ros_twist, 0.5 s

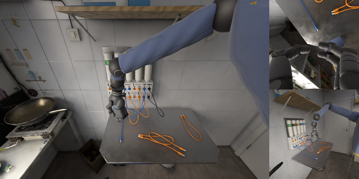R 595 192 276, -7 11 -99, -46 -89 -6, 21, tips 0 -22 159, 15 21 160, -15 21 160. Base. Head 7 31. Camera 146 9 773, 85 11 -51, 13 -99 0

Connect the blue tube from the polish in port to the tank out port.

twist: {linear: {x: -0.038, y: -0.036, z: -0.212}, angular: {x: -0.12, y: -0.04, z: 1.10}}
gripper: {position: 0.021}
thumb: {thumb_x: 0.000, thumb_y: 0.000, thumb_z: 0.000}
index: {index_x: 0.000, index_y: 0.000, index_z: 0.000}
middle: {middle_x: 0.000, middle_y: 0.000, middle_z: 0.000}
cmd_vel: {linear: {x: 0.000, y: 0.000}, angular: {z: 0.000}}
head: {pan: 0.00, tilt: 0.00}
